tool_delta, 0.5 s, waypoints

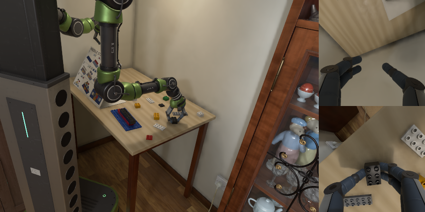R 163 677 1087, 0 100 0, -99 0 -14, 25, tips 0 -20 143, 12 22 146, -12 23 146. L -373 418 1662, 10 93 36, -99 13 -7, 44, tips 0 31 145, 12 -30 147, -12 -30 147. Base. Camera 698, 5 48 88, 99 -11 0

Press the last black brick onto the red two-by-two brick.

R500500490500500500485t500521490i500479492m500480493 L500500500500499500501t500500500i500500500m500500500 B499500500
